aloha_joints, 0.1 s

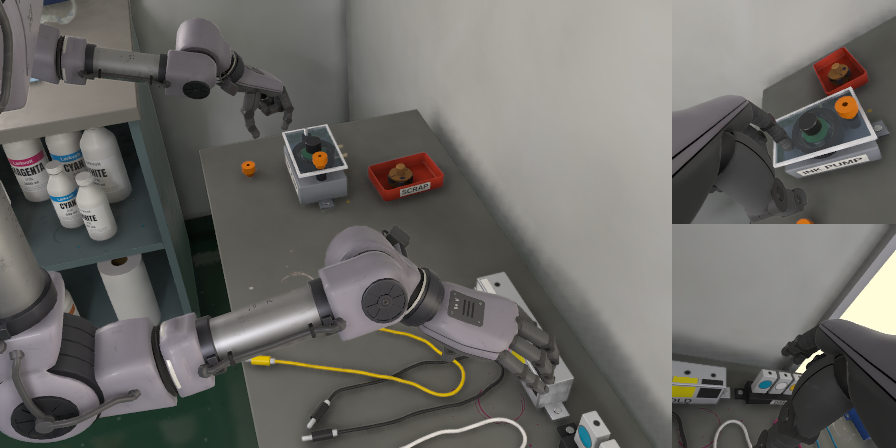R joints -7 3 105 159 50 -141, 494 -220 184, 30 -2 -96, 84 -47 27, 96, tips 15 -12 123, 26 105 124, 5 106 125, -16 106 122, -40 102 103. L joints -28 28 104 3 -43 37, 333 440 135, 0 0 -100, -95 -31 0, 27, tips 15 -17 124, 23 -75 126, 5 -43 74, -11 -40 66, -27 -37 59. Torso joints 761. Base. Camera 207 -662 838, 16 73 -66, 97 -26 -5
[-0.483, 0.492, 1.820, 0.058, -0.754, 0.649, 0.28, 0.015, -0.017, 0.124, 0.023, -0.075, 0.126, 0.005, -0.043, 0.074, -0.011, -0.040, 0.066, -0.027, -0.037, 0.059, -0.120, 0.047, 1.836, 2.772, 0.872, -2.464, 1.00, 0.015, -0.012, 0.123, 0.026, 0.105, 0.124, 0.005, 0.106, 0.125, -0.016, 0.106, 0.122, -0.040, 0.102, 0.103, 0.761, 0.000, 0.000, 0.000]

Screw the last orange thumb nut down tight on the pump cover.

[-0.562, 0.520, 1.800, -0.127, -0.791, 1.048, 0.28, 0.015, -0.017, 0.124, 0.023, -0.076, 0.125, 0.005, -0.043, 0.074, -0.011, -0.040, 0.066, -0.027, -0.038, 0.059, -0.121, 0.046, 1.836, 2.768, 0.871, -2.464, 1.00, 0.015, -0.012, 0.123, 0.026, 0.105, 0.124, 0.005, 0.106, 0.125, -0.016, 0.106, 0.122, -0.040, 0.102, 0.103, 0.761, 0.000, 0.000, 0.000]
